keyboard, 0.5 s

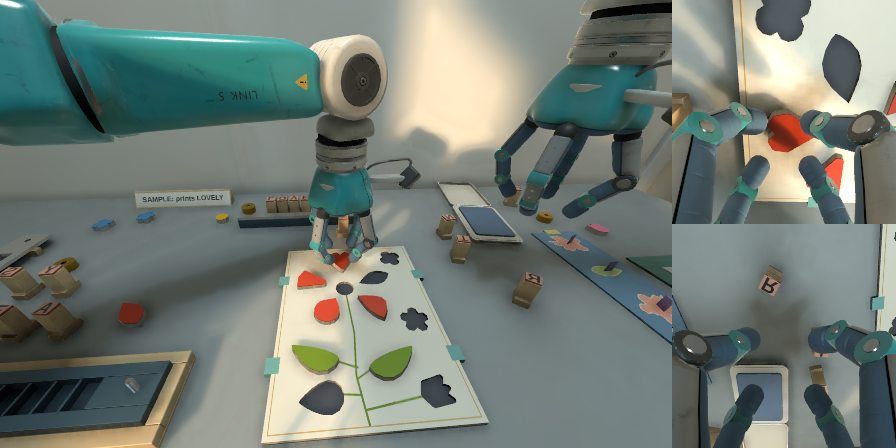R 231 126 249, 0 100 1, -63 -1 78, 46, tips 0 -30 123, 30 0 123, 0 29 123, -30 0 123. L 7 226 281, 1 100 0, 78 -1 -63, 34, tips 0 23 123, 24 0 123, 0 -24 123, -24 0 123. Base. Head -10 33. Camera 260, 0 55 84, 100 0 0

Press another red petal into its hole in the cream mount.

L> r1 s3 x32 thumb 0 -11 -2 index -12 0 -3 middle 0 12 -3 ring 12 0 -3
